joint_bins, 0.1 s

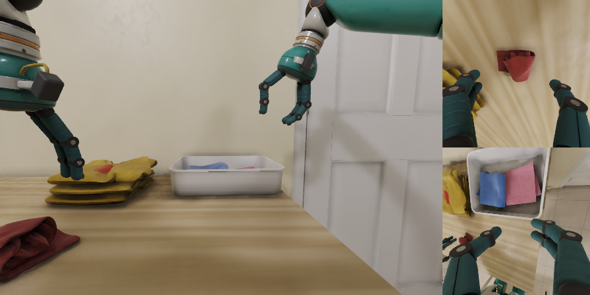R joints 110 53 -47 69 94 -94 124, 649 -133 986, 13 36 -92, 15 -93 -34, 49, tips 0 -34 145, 12 33 147, -12 33 147. L joints 135 89 -101 130 100 -81 45, 416 261 886, 5 10 -99, -93 36 -1, 118, tips 0 67 147, 12 -69 148, -12 -68 148. Torso joints 364. Base. Head 0 6. Camera 185 0 950, 99 0 -10, 0 -100 0

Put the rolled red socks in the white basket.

129 135 127 137 130 124 123 100 128 128 128 128 128 128 128 128 128 128 126 127 131 124 127 134 240 128 128 127 128 128 128 128 128 128 127 128 128 128 128 128
